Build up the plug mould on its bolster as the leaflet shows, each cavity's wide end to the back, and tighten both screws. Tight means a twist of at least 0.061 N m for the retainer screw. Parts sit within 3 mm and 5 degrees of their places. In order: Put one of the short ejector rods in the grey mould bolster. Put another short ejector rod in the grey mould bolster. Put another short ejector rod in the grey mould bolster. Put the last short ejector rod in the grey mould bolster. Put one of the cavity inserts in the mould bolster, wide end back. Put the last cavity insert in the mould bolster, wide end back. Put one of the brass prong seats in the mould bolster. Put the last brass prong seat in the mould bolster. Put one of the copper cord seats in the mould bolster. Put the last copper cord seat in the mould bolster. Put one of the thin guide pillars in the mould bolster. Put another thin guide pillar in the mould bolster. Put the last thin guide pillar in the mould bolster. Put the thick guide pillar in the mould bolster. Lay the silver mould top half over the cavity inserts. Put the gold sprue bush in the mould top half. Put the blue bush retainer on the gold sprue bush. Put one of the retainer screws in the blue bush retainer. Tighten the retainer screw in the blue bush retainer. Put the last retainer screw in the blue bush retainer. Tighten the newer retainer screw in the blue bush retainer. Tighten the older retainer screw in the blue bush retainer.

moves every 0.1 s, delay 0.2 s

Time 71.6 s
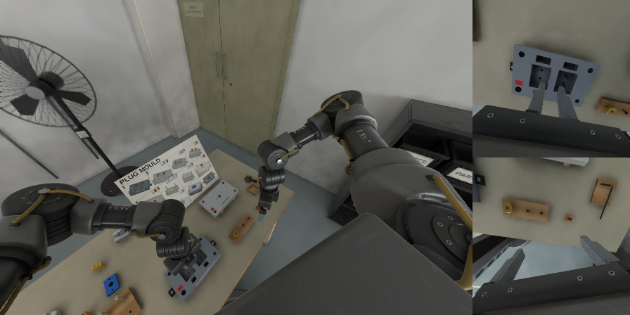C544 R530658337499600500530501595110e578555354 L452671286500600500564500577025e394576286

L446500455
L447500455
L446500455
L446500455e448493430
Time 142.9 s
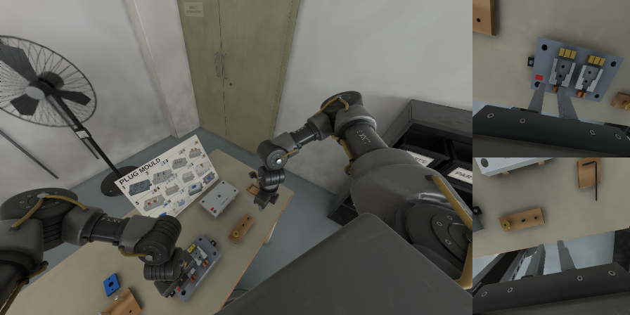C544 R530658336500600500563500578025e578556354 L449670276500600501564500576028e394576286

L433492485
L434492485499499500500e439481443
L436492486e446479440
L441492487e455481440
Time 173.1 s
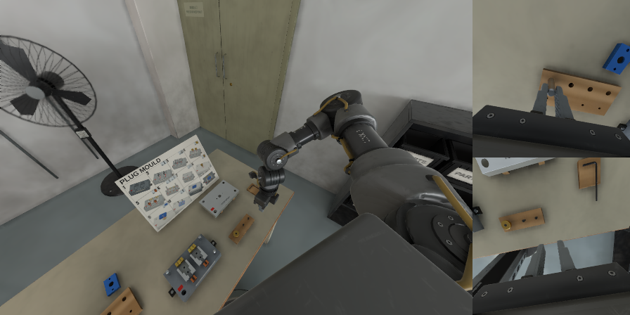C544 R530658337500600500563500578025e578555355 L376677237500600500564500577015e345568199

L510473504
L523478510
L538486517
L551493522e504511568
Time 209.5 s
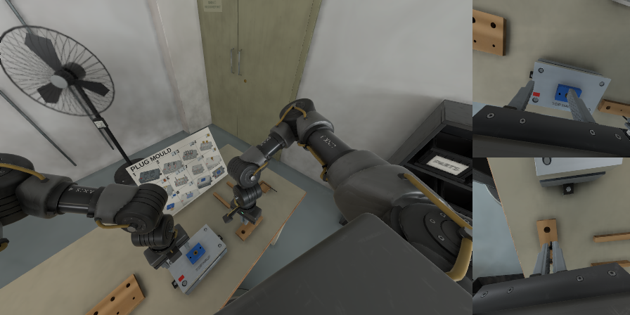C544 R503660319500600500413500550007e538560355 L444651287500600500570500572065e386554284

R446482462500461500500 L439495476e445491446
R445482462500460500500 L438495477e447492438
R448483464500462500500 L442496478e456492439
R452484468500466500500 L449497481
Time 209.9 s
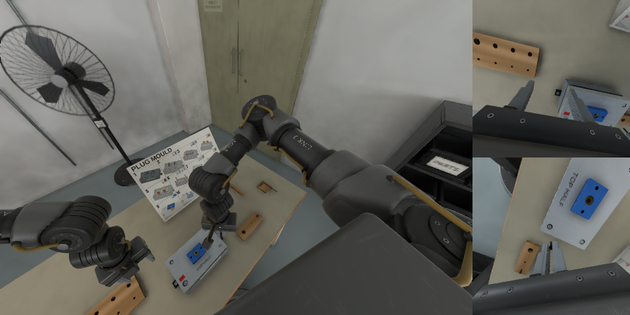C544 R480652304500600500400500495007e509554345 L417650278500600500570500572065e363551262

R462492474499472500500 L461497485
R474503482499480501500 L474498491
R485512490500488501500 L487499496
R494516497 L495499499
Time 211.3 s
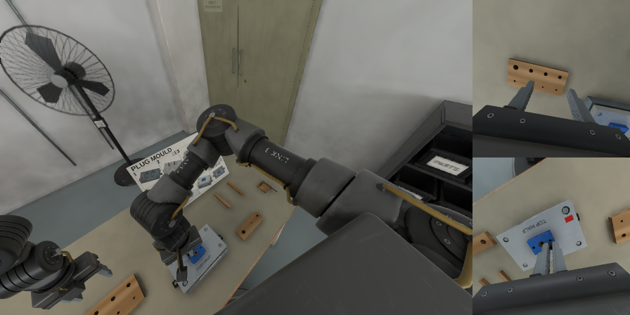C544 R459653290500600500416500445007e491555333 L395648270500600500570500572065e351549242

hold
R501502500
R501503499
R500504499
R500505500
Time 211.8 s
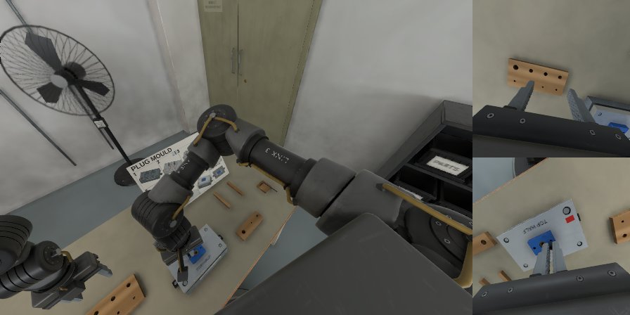C544 R460654290500600500416500445007e492556333 L395648270500600500570500572065e351549242

R500505500
R500505500
R500505500
R500505500
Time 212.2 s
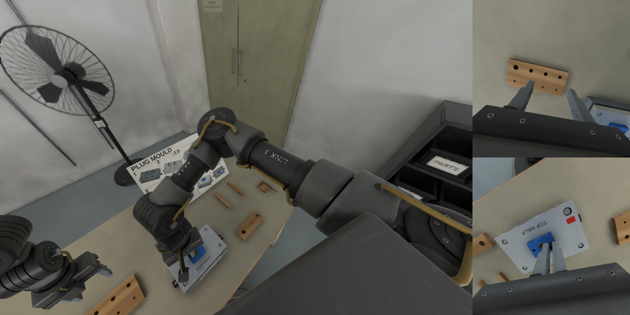C544 R460656290500600500416500445007e491558333 L395648270500600500570500572065e351549242

R501505500
R501505500
R500505500
R500505500
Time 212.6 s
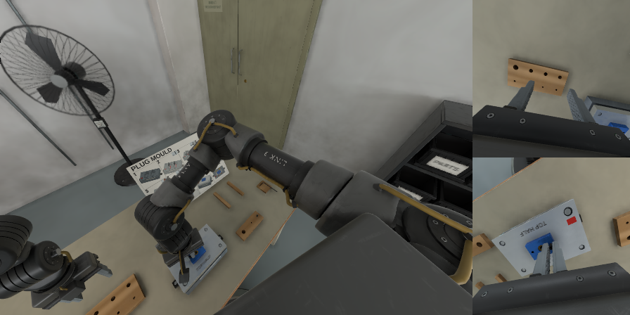C544 R460658290500600500416500445007e492559333 L395648270500600500570500572065e351549242

hold
hold
R501502500499524500500
R501502500499549500500
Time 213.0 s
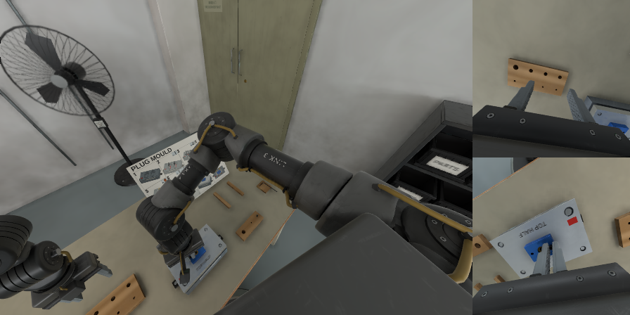C544 R459659290500600500416500445007e491560333 L395648270500600500570500572065e351549242

R501502500500562500500
R501501500500563499500
R501501500500563499500e501506500
R501501500500562500500e499499499
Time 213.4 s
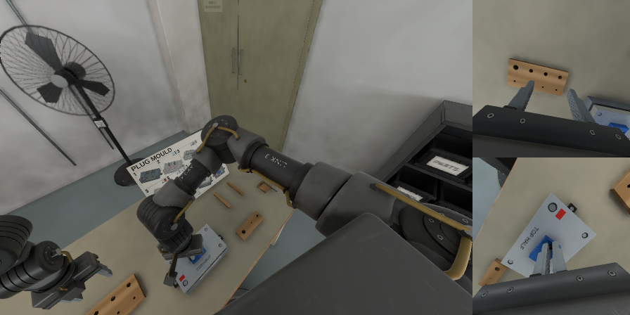C544 R460659290500600500400500508007e494565334 L395648270500600500570500572065e351549242

R501501500500563500500
R501501500500563500500e500500500
R501501500500563500500e499500499
R501501500500562499500e500501500
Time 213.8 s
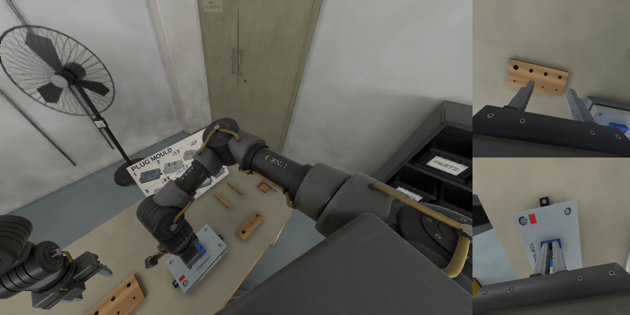C544 R460659291500600500444500583007e494565334 L395648270500600500570500572065e351549242

R501501499500563499500e499500499
R501501499500563500500e499500499
R501501499500563500500e500500500
R501501499500562500500e499500499
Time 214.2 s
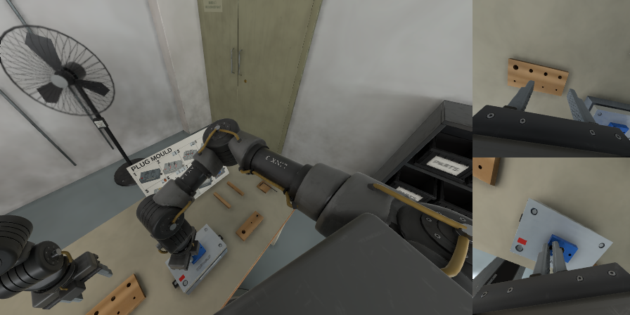C544 R460659290500600500530500596007e493565334 L395649270500600500570500572065e351550242

R501501499500563499500
R501501499499563500500e500500500
R501501499499563500500e499497500
R501501499500563500500
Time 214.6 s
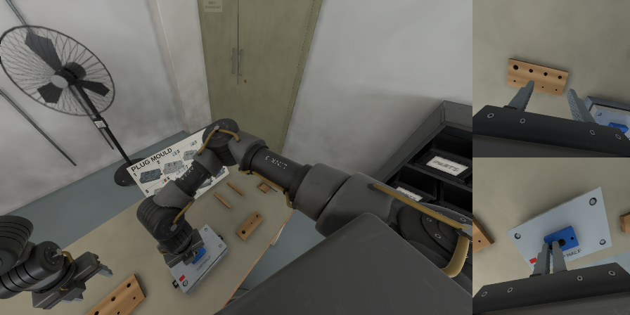C544 R460659291500600500593500537007e494565334 L395649270500600500570500572065e351550242

R501501499500563499500e499500499
R501501499499562499500
R501501499499562500500e500499500
R501501499500562500500e498497499
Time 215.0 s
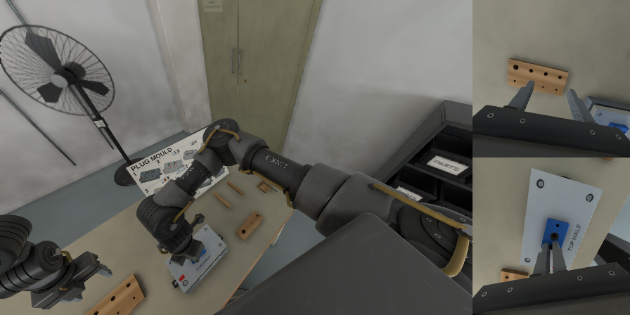C544 R460659290500600500587500450007e494565334 L395648270500600500570500572065e351549242

R501501499500562499500
R501501499500562499500e502506501
R500501499499563500500e500499500
R500501499500555500510
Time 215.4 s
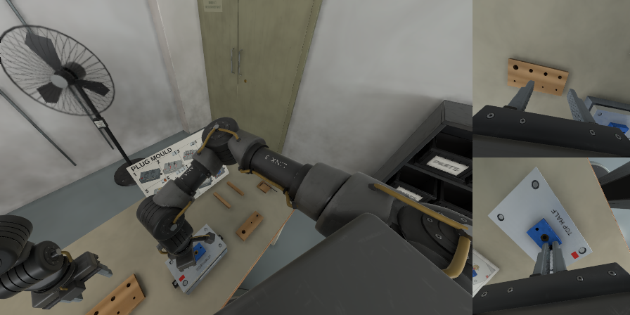C544 R460659291500600500516500401007e494565334 L395648270500600500570500572065e351549242

R500501499500512500507
R500501499500467500500
R500501500499443500500e496489498
R500499500499438500500
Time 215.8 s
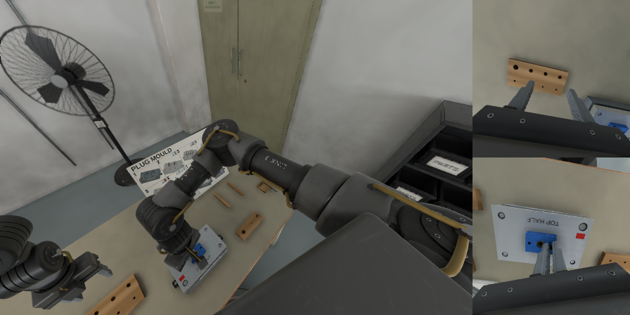C544 R460660290500600500472500404014e493565333 L395648270500600500570500572065e351550242

R501499500500438500500
R501499500500437501500e494484496
R500500500500437501500e497492498
R500500500500437500500e499499499
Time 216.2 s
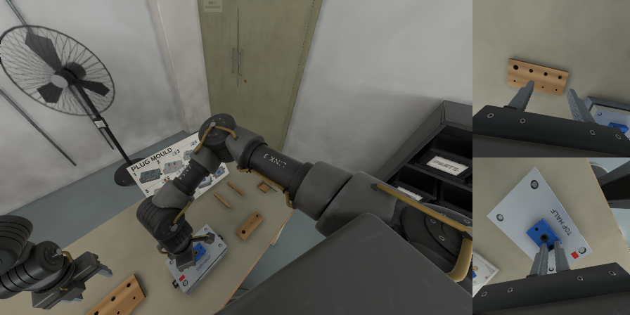C544 R460660290500600500556500417014e491559332 L395648270500600500570500572065e351550242

R500500500500439500500
R500500500500438500500e500500500
R500500500500438500500
R500499500500438500500e502503502
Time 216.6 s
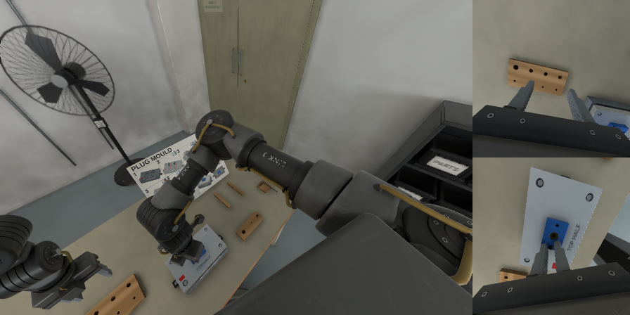C544 R460660290500600500600500493014e490558332 L395648270500600500570500572065e351550242

R500499500500438501500
R500500500500438500500e500499500
R500500501500437500500e501500501
R500500500500438500500
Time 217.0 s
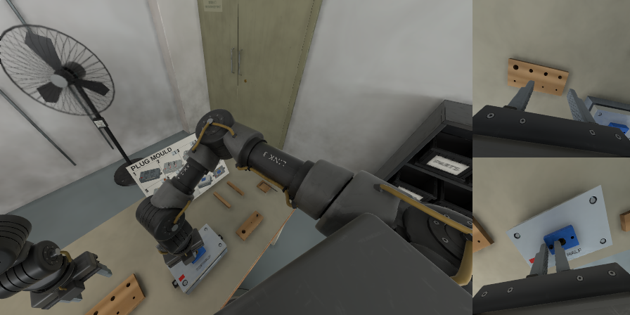C544 R460659290500600500568500573014e490557332 L395648270500600500570500572065e351549242

R500500500500438501500e501500501
R500499500500438500500e501502500
R501501500500438500500e501504500
R500500500500438500500e501501501
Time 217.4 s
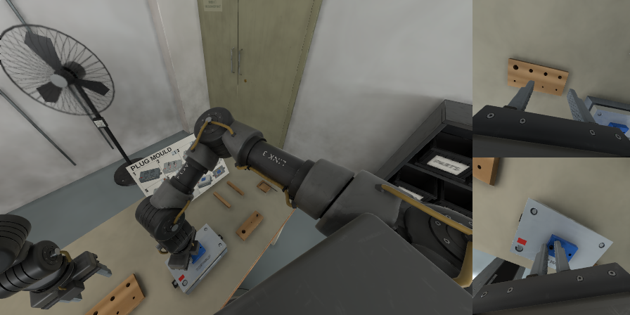C544 R460659290500600500485500599014e491557332 L395648270500600500570500572065e351549242

R501501499499438500500
R500499500500438500500e501501501
R500500500500437500500
R500500500500437500500
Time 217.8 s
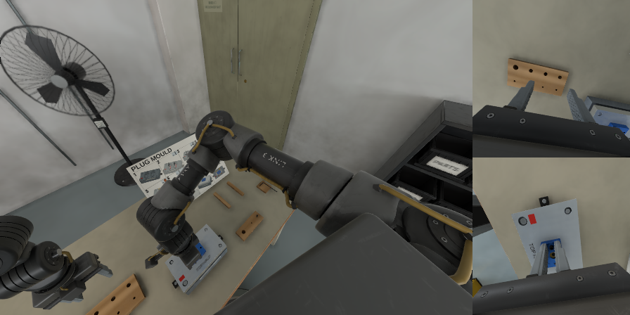C544 R460659290500600500414500551014e491558332 L395648270500600500570500572065e351549242

R500500500500438500500
R501500500500446500486
R500500500500487500500
R500499500500533500500
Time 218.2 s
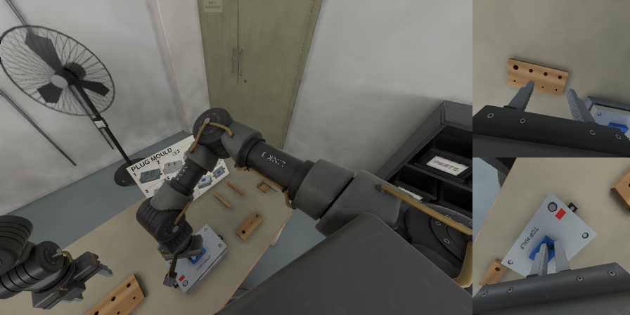C544 R460660290500600500406500465014e489555330 L395649270500600500570500572065e351550242

R500500500499557500500
R500500500500562500500
R500500500500563500500
R501500500500563500500
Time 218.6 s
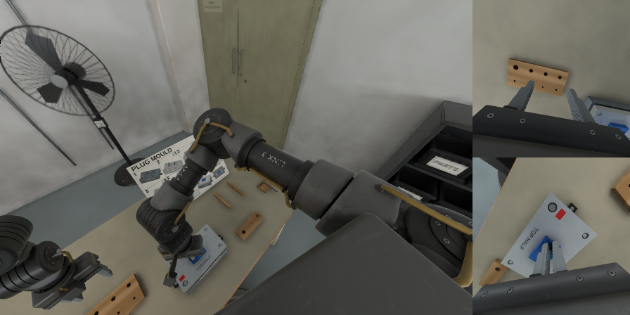C544 R460660290500600499400500508007e491559332 L395649270500600500570500572065e351550242

R501500500500562500500
R501500500500561500500
R501500500500562500500e503509501
R501499500500563500500e499499499
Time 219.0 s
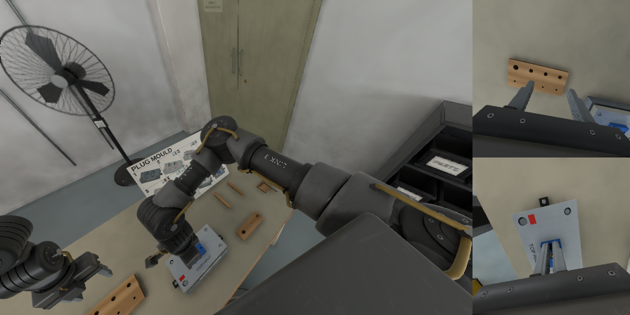C544 R460660290500600500444500583007e494565334 L396649270500600500570500572065e351550242

R501499499500563500500
R501499499500562499500e498497499
R501499499500562499500e498497499
R501499499500562500500
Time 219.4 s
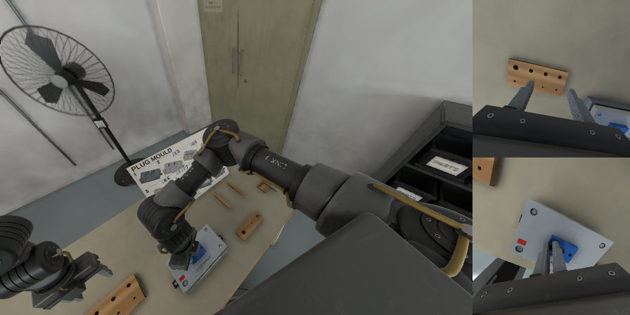C544 R460660290500600500530500595007e494566334 L396649270500600500570500572065e351550242

R501499499500562500500e500499500
R501499499500562500500e498496499
R501499499500562500500
R500499499500562500500e499497500
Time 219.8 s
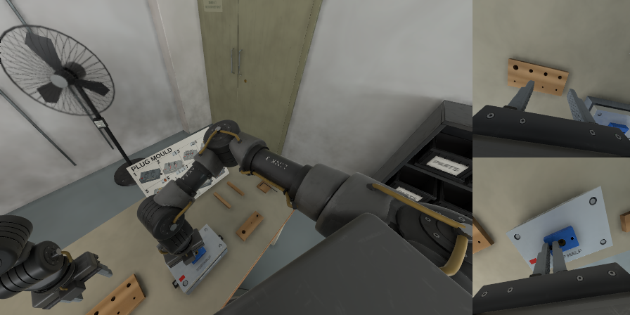C544 R460660290500600500593500536007e493565333 L395649270500600500570500572065e351550242

R500499499499563500500
R500499499499562500500e499498499
R500499499500562500500e499498499
R500499499500562500500
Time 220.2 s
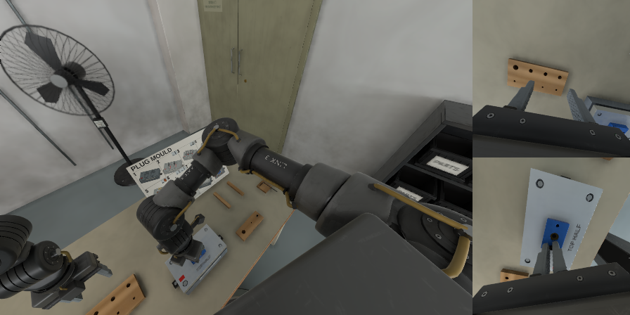C544 R460659290500600500587500450007e494565334 L395648270500600500570500572065e351549242

R500499499500562500500e500500500
R500499499499561500500e499497500
R500499499499562500500
R500499500500559500500
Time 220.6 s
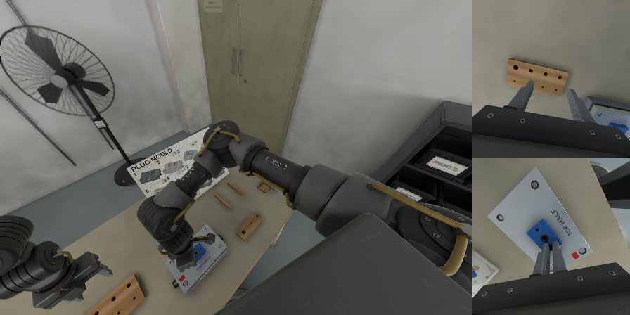C544 R460660290500600500516500401007e493565333 L395649270500600500570500572065e351550242

R500499500500538500500
hold
hold
hold
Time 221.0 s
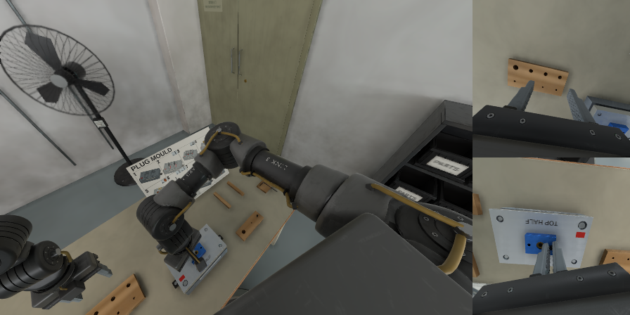C544 R460659290500600500451500413007e494568334 L395648270500600500570500572065e351549242

R500499500500500500500
hold
R500499500500487500510e498495499
R500499500500463500507
R500499500500445500500e495486498
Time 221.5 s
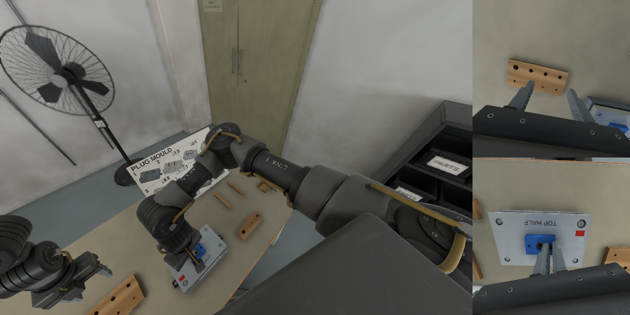C544 R460660290500600500456500410007e494568334 L395648270500600500570500572065e351549242

R500499500500439500500
R500499500500437500500
R501499499500438500500e495487497
R500499500500438500500
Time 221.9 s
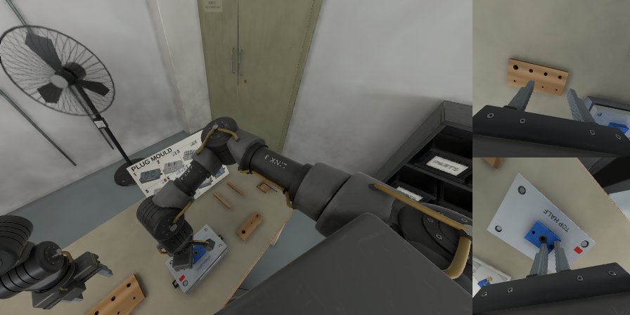C544 R460660290500600500538500407014e492563333 L395649270500600500570500572065e351550242

R500500500500438500500e494484496
R500500500499438500500e498493499
R501500500500438500500e500499500
R501499501500437500500e502501502
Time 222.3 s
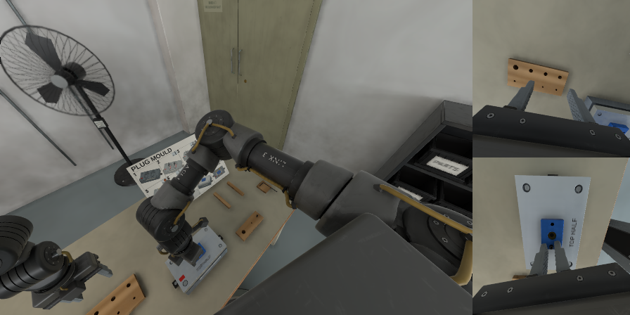C544 R460659290500600500596500470014e490557332 L395648270500600500570500572065e351549242

R500499500500438500500e501500501
R500500500500438500500
R499499500500438501500e501502500
R500500499500437500500
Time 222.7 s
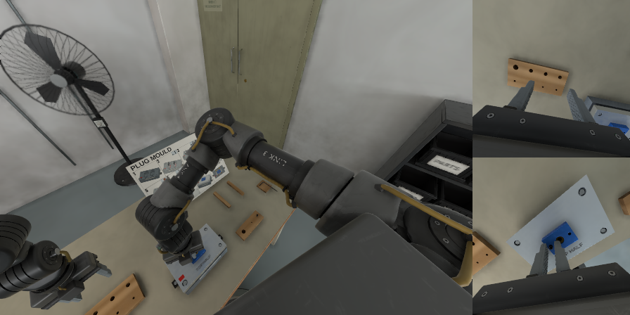C544 R460658290500600500583500556014e490556332 L395647270500600500570500572065e351549241

R501501500500438500500e501500501
R501501500500438500500e501503501
R500500500499437500500
R500499500499438500500e501500501
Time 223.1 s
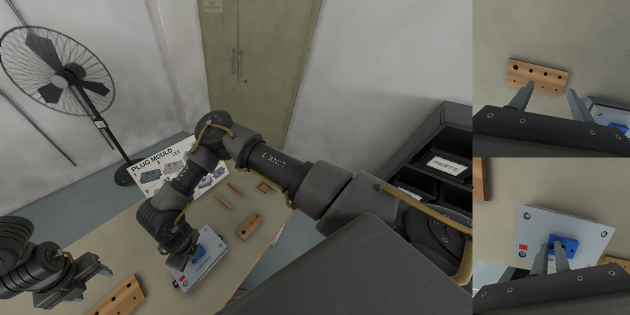C544 R460659290500600500508500600014e491558332 L395649270500600500570500572065e351550242

R500500500500438501500
R500500500500438501500e501500501
R500499500500437500500e500500500
R500500500500438500500
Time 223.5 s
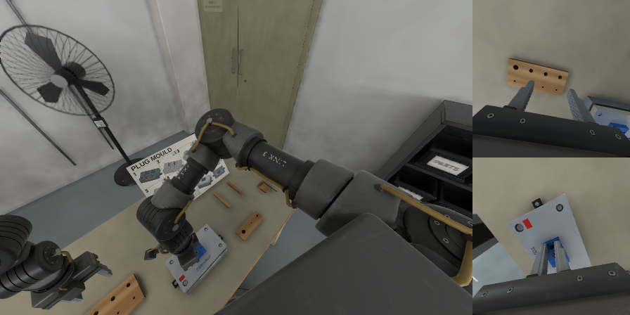C544 R460659290500600500427500568014e490557332 L395648270500600500570500572065e351549242

R500500500500438500500e500500500
R500500500500438500500
R501500500500439500500
R500499500500464500486e499496499
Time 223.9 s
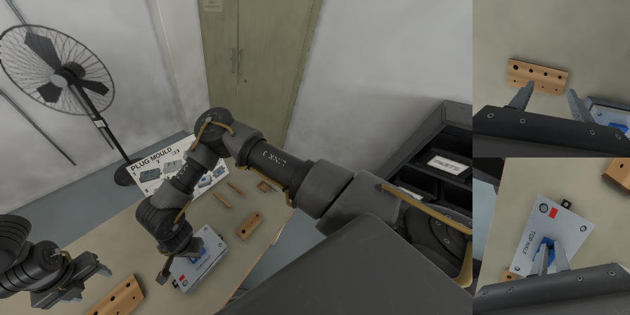C544 R460658290500600500401500486014e490556332 L395647270500600500570500572065e351549242

R500500500500511500500
R500500500500548500500
R501501500500561500500
R500500500500563500500
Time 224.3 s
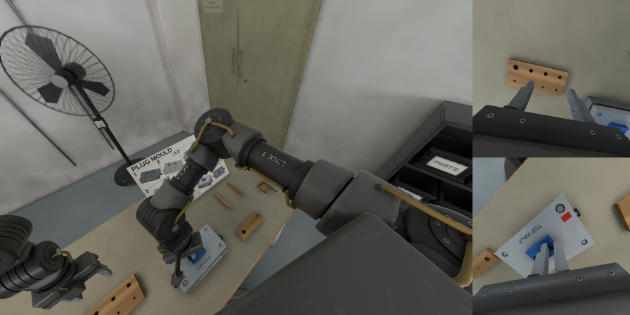C544 R460659290500600500401500485008e491558332 L395648270500600500570500572065e351550242

R500500500500562500500
R500500500500563500500
R501500500500563500500
R501500500500562500500e500500500
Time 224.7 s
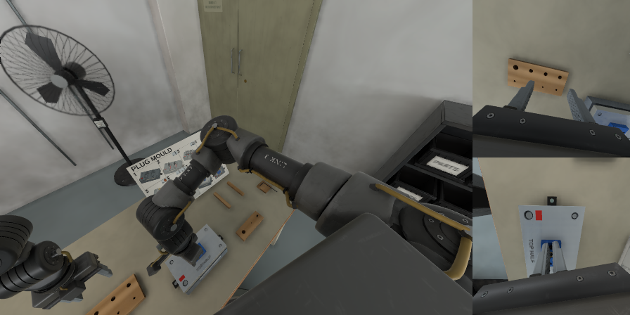C544 R460659290500600500428500569007e493564333 L395648270500600500570500572065e351550242

R501500500500562500500e499496500
R501500500500562500500e500500500
R501500500500562500500e499499499
R501500499500562499500
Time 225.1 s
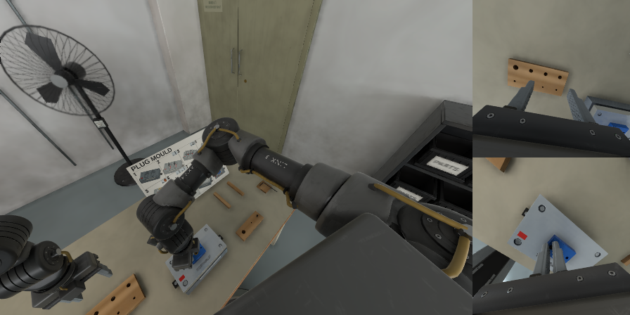C544 R460659291500600500508500600007e494565334 L396648270500600500570500572065e351549242

R501500499500562499500e500501500
R501500499500562500500e499497500
R501500499500563500500
R501500499500562500500e500499500
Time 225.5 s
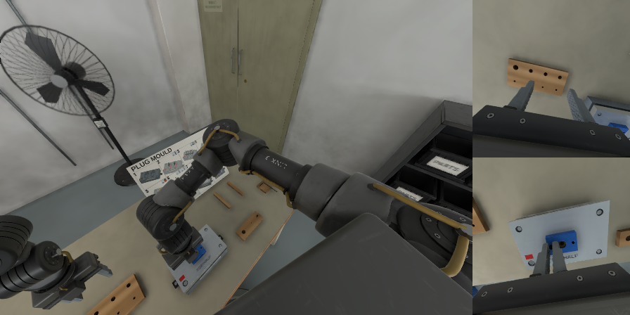C544 R460659290500600500583500556007e493564333 L395648270500600500570500572065e351549242

R500500499499562500500e499498499
R500500499499562500500
R500500499500563500500e500501500
R500500499500563499500e499500499
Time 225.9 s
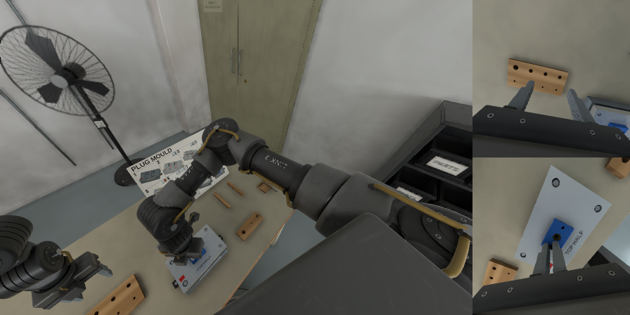C544 R460659290500600500596500472007e494565334 L395649270500600500570500572065e351550242

R500500499499563500500e500499500
R500500499500563500500e500497501
R500500499500562500500
R500500499500562500500e503509501
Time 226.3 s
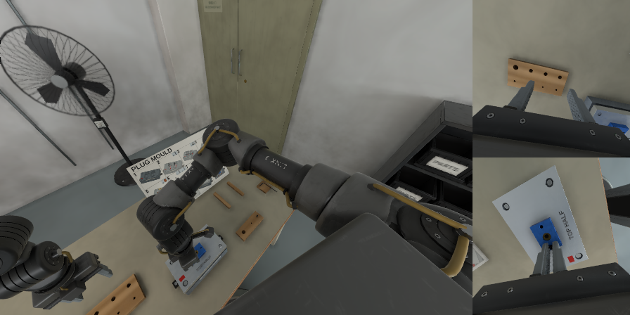C544 R460659290500600500537500407007e493565333 L395649270500600500570500572065e351550242

R500500499499562500500e501499501
R500500500499535500510
R500500500500487500507
R500500500500452500500e495489497
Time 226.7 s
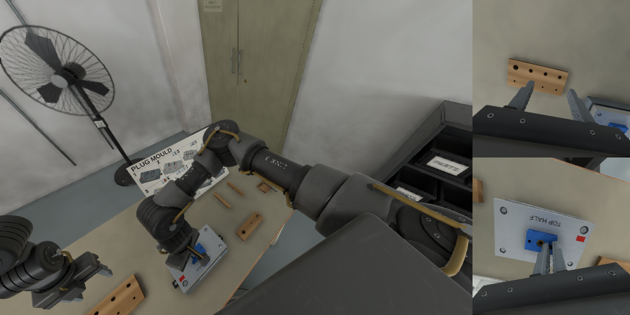C544 R460659290500600500462500407007e493565334 L395649270500600500570500572065e351550242

R500500500500439500500
R500500500500438500500
R500500499500437500500e494486496
R500500499500437500500e497492498
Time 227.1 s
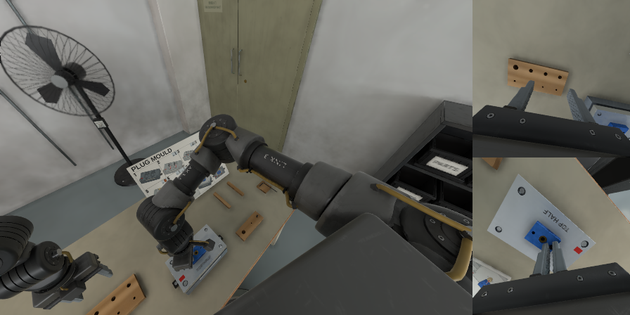C544 R460660290500600500537500407007e491561333 L395649270500600500570500572065e351550242

R500499500500438500500
R500499501500438501500e500499500
R500500501500438501500e502503502
R500500500500438500500
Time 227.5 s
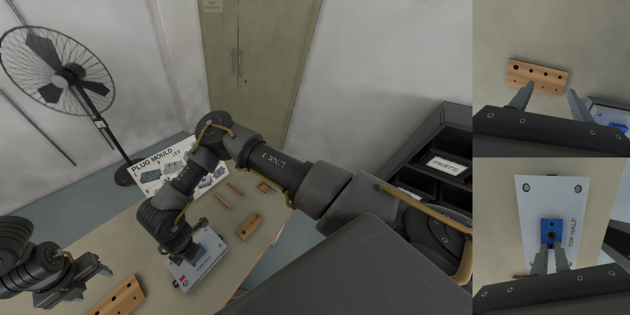C544 R460660290500600500596500471014e490558332 L395649270500600500570500572065e351550242

R500500500500437500500e500500500
R500500500500439500500e501500501
R500500500500438500500
R500499500500438500500e500500500
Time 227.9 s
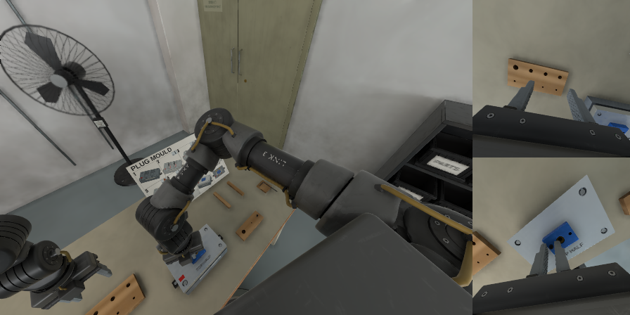C544 R460659290500600500582500557014e491557332 L395648270500600500570500572065e351549242

R500500500500437500500
R501500500500437500500e502502501
R500500500500438500500e502500502
R500501500499438500500
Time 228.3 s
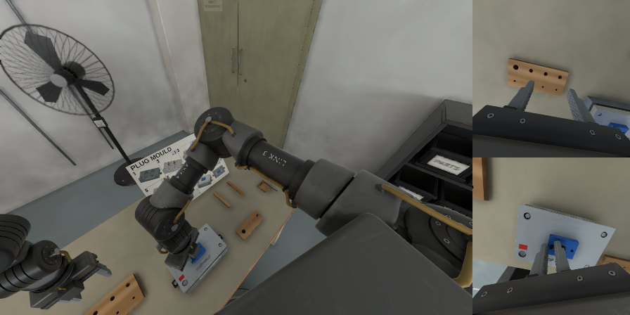C544 R460659290500600500508500600014e490557332 L395648270500600500570500572065e351549242

R501501500500438500500e501502501
R500498500500438501500
R501500499500438500500e502502502
R500500500500438500500e501501501
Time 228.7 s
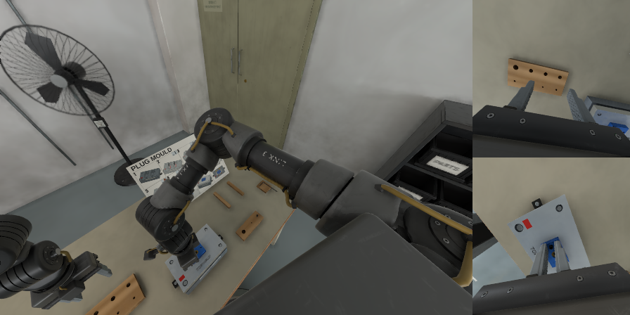C544 R460659290500600500427500569014e490557332 L395648270500600500570500572065e351550242

R500500500500437500500
R499499500500437500500e500500500
R500500500500438500500 Le500496501
R501500500500451500500
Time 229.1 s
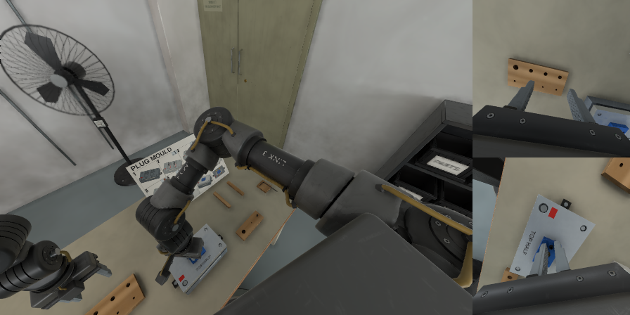C544 R459658290500600500401500486014e490556331 L395647270500600500570500572065e351549242

R500500501500474500500
R501501500
hold
hold
